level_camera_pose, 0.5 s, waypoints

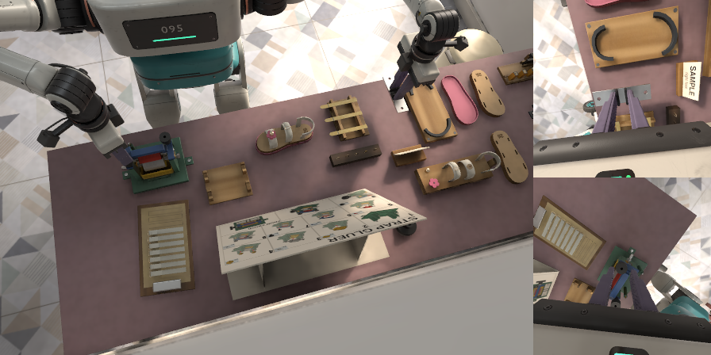R -304 825 348, 1 100 -1, -59 1 81, 34. L 405 918 590, 0 100 0, 24 0 -97, 22. Base. Camera 999, 4 94 33, 100 -4 0
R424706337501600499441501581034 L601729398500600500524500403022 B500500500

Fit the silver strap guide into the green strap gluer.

R424705337501600500441501581034 L601720398500600500524500403016
